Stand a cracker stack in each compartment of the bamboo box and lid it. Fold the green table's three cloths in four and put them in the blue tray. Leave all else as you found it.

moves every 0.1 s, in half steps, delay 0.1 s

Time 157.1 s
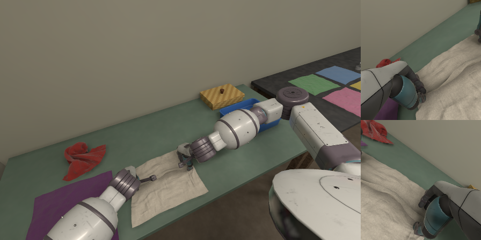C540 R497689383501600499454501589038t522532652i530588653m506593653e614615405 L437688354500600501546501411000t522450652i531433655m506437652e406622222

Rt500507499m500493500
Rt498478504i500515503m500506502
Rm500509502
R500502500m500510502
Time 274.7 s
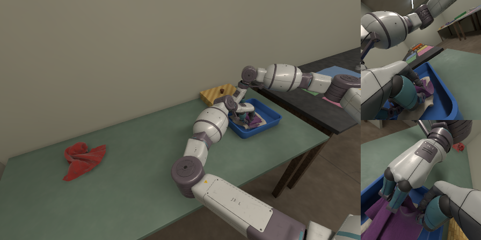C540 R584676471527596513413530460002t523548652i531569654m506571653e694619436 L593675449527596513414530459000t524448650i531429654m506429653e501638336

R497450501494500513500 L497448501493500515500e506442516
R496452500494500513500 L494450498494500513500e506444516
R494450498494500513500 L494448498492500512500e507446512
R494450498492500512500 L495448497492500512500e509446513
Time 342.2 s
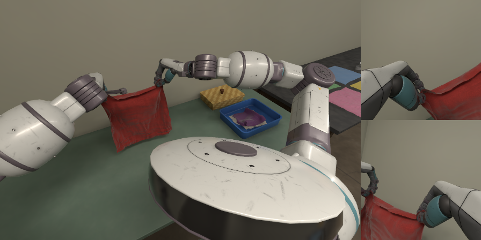C540 R468596429440578515452450572000t519552653i526565655m506561655e628591409 L413594405479587545537550422000t522450651i531430654m506431653e371589266

hold
hold
hold
hold
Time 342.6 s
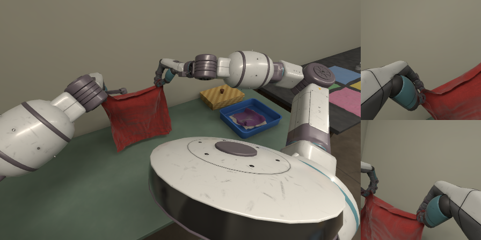C540 R468596429440578515452450572000t519552653i526565655m506561655e628591409 L413594405479587545537550422000t522450651i531430654m506431653e371589266

hold
hold
hold
hold
hold
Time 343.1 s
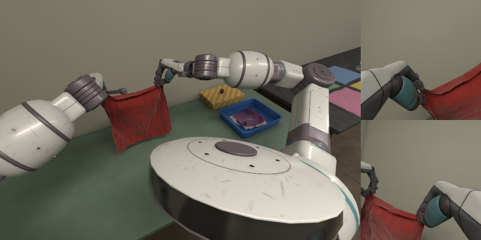C540 R468596429440578515452450572000t519552653i526565655m506561655e628591409 L413594405479587545537550422000t522450651i531430654m506431653e371589266

hold
hold
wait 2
L501502498
R502508497 L503508495
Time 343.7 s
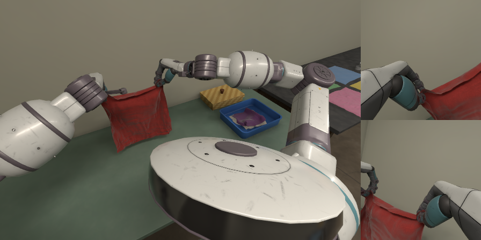C540 R468596429440578515452450572000t519552653i526565655m506561655e628591409 L413594405479587545537550422000t522450651i531430654m506431653e371589266

R505518492 L504518491
R507530485 L507528485
R510538480 L509536482
R510542480499502497500 L510542480
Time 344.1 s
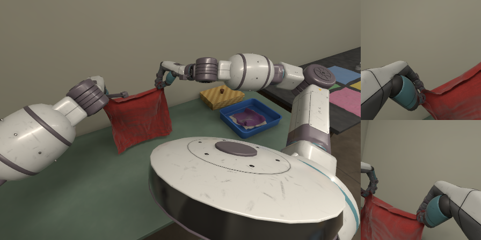C540 R469599428440578515453450572000t519552653i526565655m506561655e629593408 L414598403479587545537550422000t522450651i531430654m506431653e370590264

R509542482 L507544481
R506544487e507508497 L505542484e498514489
R504544493499500497500 L503546492497500498500e497512493
R498542506499502494500 L498544506496500500500e498512503
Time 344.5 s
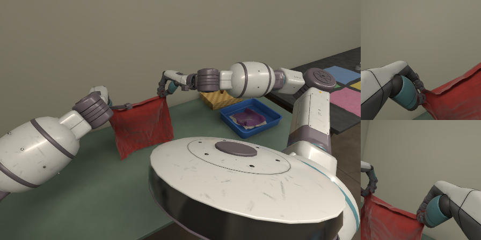C540 R471608424441579515453450573000t519552653i526565655m506561655e631596408 L416607399479587545537550422000t522450651i531430654m506431653e369595262

R491540518497502493500 L494542517494500498500
R485540526497502493500 L488540526495500497500
R485534531496500495500 L485534531495500497500
R485532531496500495500 L485532531495500497500
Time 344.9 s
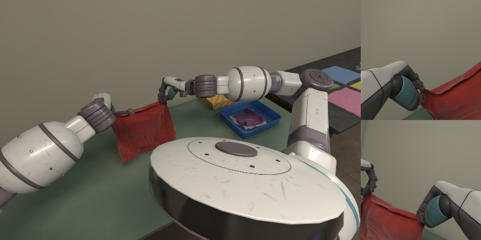C540 R470617427444581515452453574000t519552653i526565655m506561655e629598409 L415616402480588542538547420000t522450651i531430654m506431653e368598264

R487530532496502495500 L485528531497500498500
R484530532496502495500 L484530532496500500500e503504521
R484528532498502496500 L483530534496500500500
R484530532499502494500 L484528532497500498500
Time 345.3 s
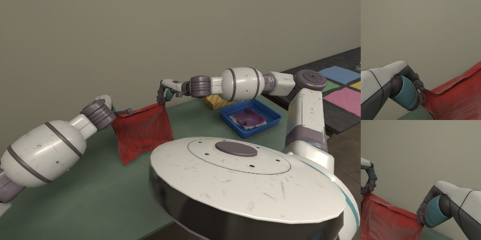C540 R467623434447584513451457576000t519552653i526565655m506561655e625599411 L412622408481590539539543418000t522450651i531430654m506431653e369600268

R486530534497502493500 L485532531495500497500
R484528532496500495500e477498509 L484530532495500497500
R484530532496500495500e480498509 L484530532497500498500
R484530532498502496500e477498509 L486530534497500498500
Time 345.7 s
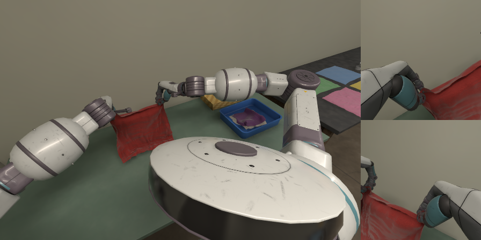C540 R464630440450586511449461577000t519552653i526566655m506561655e621599414 L408629415483592535539539417000t522450651i531430654m506431653e370602273

R484530532499502494500 L484532532497500498500
R484526532499502494500 L483526534497500498500
R486530534496502495500 L484532532494500498500
R484530532496502495500 L486530534494500498500e507506526
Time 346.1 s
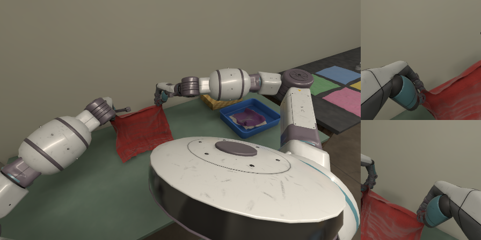C540 R460636447453588510449464578000t519552653i526566655m506561655e616600416 L405635422485593533540536416000t522450651i531430654m506431653e371605278

R484530532497502493500 L484530532497500498500e509504527
R484530532497502493500 L484528532497500498500e509506527
R484530532497500493500 L482528531495500497500e509506527
R484530532497500493500 L486530534495500497500
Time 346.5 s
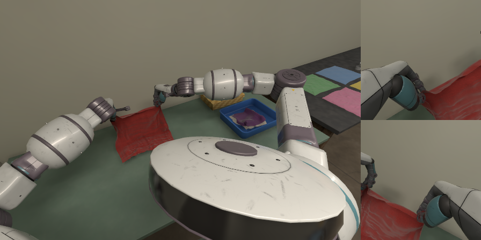C540 R457642454457590508448468579000t519552653i526566655m506561655e610600418 L402642429486595529541532414000t522450651i531430654m506431653e373606284

R486528534497502493500 L486532534497500498500
R485526531 L485530531497500498500
R485526526498502496500e473500509 L485526526496500500500
R489520521498502496500e480494506 L489518521496500500500
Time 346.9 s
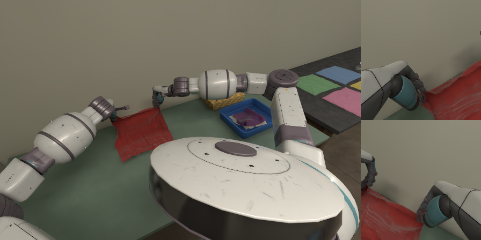C540 R454649461461592506447472580000t519552653i526566655m506561655e604601420 L399648436489596525541528413000t522450651i531430654m506431653e375609290

R493512515 L493514515
R497506508501500498500 L497508508
hold
R500500500
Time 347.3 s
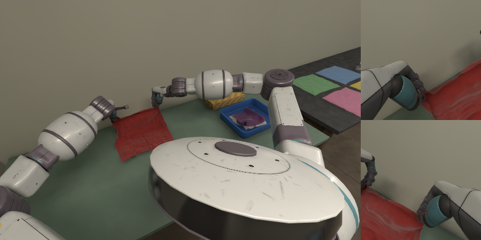C540 R452652464463593506447474581000t519552653i526566655m506561655e601601421 L397651439489597523541526413000t522450651i531430654m506431653e376610293

hold
hold
hold
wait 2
R504500491 L504500491502500501500
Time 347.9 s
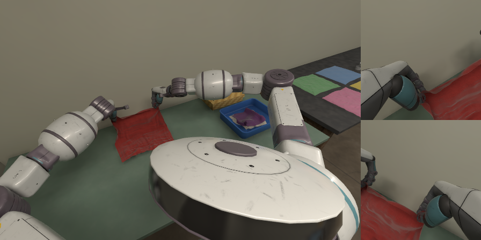C540 R452652464463593506447474581000t519552653i526566655m506561655e601601421 L397651439489597523541526413000t522450651i531430654m506431653e376610293

R509500482502500501500 L507500481
R514502471503500502500 L513502473504500500500
R517504466505500503500 L517502466506500502500e488502471
R518506461505500503500 L518504461505500503500e487502465
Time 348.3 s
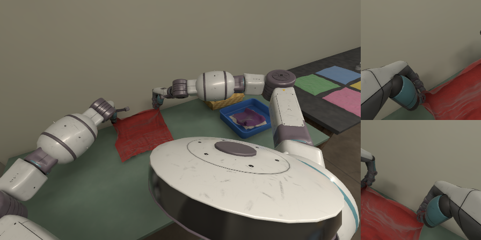C540 R454652461462592507447472580000t519552653i526566655m506561655e604602420 L399651436488596525541528413000t522450651i531430654m506431653e375610290

R518504461505500503500 L518504461505500503500e489502469
R519504462505500503500 L519508462505500503500
R518510461505500503500 L519510462505500503500
R517514463505500503500 L518512464506500502500
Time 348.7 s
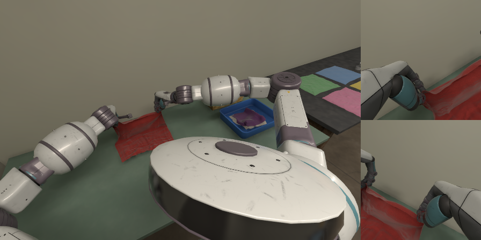C540 R458653453460591511448467579000t519552653i526566655m506561655e609604419 L402653428486595529541533415000t522450651i531430654m506431653e372611283

R515516465505500503500e520510494 L515514465506500502500
R517518466505500503500 L515520465505500503500
R517520466505500503500 L515520465507500504500e493512474
R516522468507500504500 L518522469507500504500
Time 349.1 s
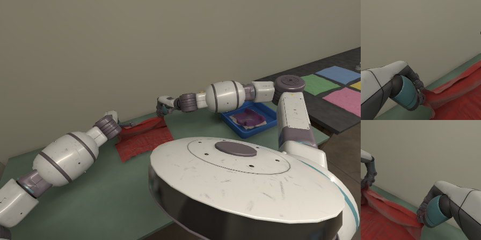C540 R461656446457589515449463578000t519552653i526565655m506561655e614607417 L406655421484593534540537416000t522450651i531430654m506431653e370615277

R515524469507500504500 L516524468506500502500
R515526469507500504500 L515526469506502502500
R513528468505500503500 L512526470505500503500
R512530470506500502500e509518497 L514528471507500504500
